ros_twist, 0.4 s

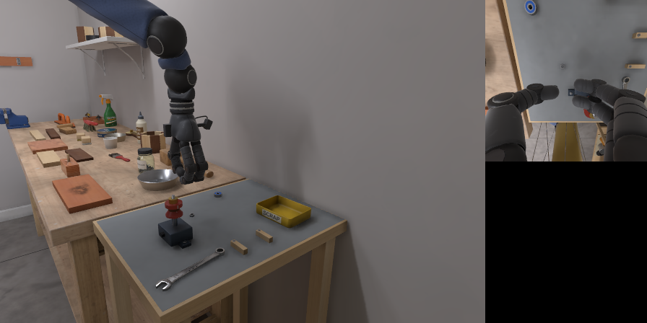R 629 -523 120, 0 0 -100, -61 -79 0, 22, tips 0 -23 159, 15 22 160, -15 22 160. Base. Camera -61 -886 405, 92 27 -29, 29 -96 1

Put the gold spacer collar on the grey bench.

twist: {linear: {x: -0.187, y: -0.016, z: 0.023}, angular: {x: 0.00, y: 0.00, z: 0.00}}
gripper: {position: 0.022}
thumb: {thumb_x: 0.000, thumb_y: 0.000, thumb_z: 0.000}
index: {index_x: 0.000, index_y: 0.000, index_z: 0.000}
middle: {middle_x: 0.000, middle_y: 0.000, middle_z: 0.000}
cmd_vel: {linear: {x: 0.000, y: 0.000}, angular: {z: 0.000}}
